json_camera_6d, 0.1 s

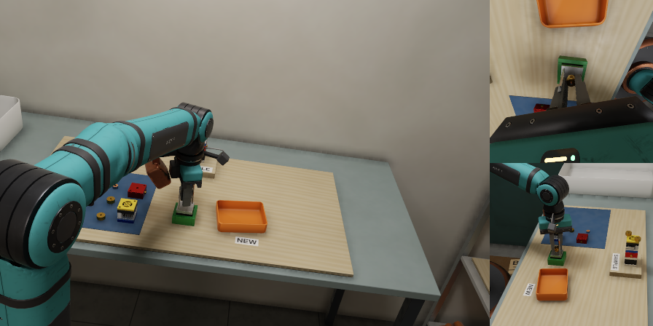R -154 93 1234, -13 84 53, 29 55 -79, 15. Camera 1652, 13 -84 -53
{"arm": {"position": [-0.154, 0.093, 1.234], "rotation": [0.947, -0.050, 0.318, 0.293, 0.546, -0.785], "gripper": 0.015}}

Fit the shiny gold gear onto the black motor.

{"arm": {"position": [-0.155, 0.099, 1.238], "rotation": [0.947, -0.050, 0.318, 0.293, 0.546, -0.785], "gripper": 0.000}}
